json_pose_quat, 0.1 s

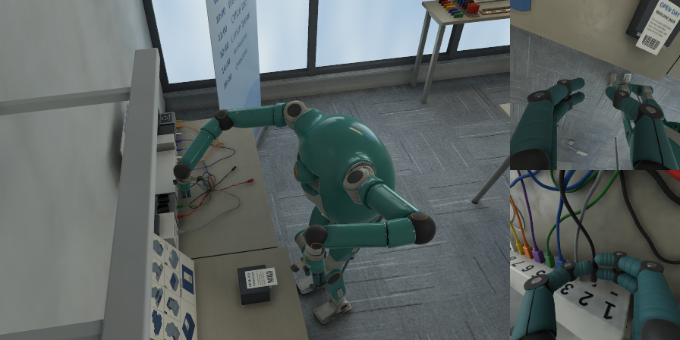R 569 -400 781, -6 -45 -89, 17 88 -45, 3, tips 0 -12 129, 12 8 130, -12 9 131. L 361 405 986, 1 -5 -100, 1 -100 5, 30, tips 0 24 145, 12 -23 146, -12 -23 146. Base. Camera 841 1135 2312, -28 -67 -69, -90 42 -5
{"right": {"position": [0.569, -0.400, 0.781], "rotation": [0.011, -0.092, -0.968, 0.232], "gripper": 0.003, "thumb": [0.000, -0.012, 0.129], "index": [0.012, 0.008, 0.130], "middle": [-0.012, 0.009, 0.131]}, "left": {"position": [0.361, 0.405, 0.986], "rotation": [0.025, 1.000, 0.003, 0.003], "gripper": 0.030, "thumb": [0.000, 0.024, 0.145], "index": [0.012, -0.023, 0.146], "middle": [-0.012, -0.023, 0.146]}, "base": [0.000, 0.000, 0.000]}

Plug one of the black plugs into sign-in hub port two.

{"right": {"position": [0.573, -0.401, 0.778], "rotation": [0.013, -0.093, -0.968, 0.233], "gripper": 0.000, "thumb": [0.000, -0.002, 0.123], "index": [0.012, 0.000, 0.125], "middle": [-0.012, -0.001, 0.125]}, "left": {"middle": [-0.012, -0.024, 0.146]}}
